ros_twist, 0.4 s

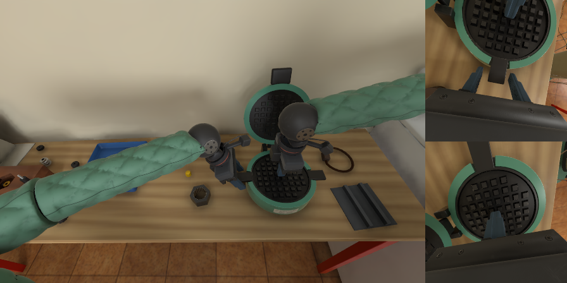R 573 104 80, 0 0 -100, -100 0 0, 0. L 573 229 56, 0 -48 -88, -100 0 0, 56. Camera 243 274 601, 67 6 -74, 1 -100 -7

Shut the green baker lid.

right_twist: {linear: {x: -0.004, y: 0.001, z: 0.045}, angular: {x: 0.00, y: 0.00, z: 0.00}}
right_gripper: {position: 0.000}
left_twist: {linear: {x: -0.004, y: -0.002, z: 0.002}, angular: {x: 0.00, y: 0.00, z: 0.00}}
left_gripper: {position: 0.056}
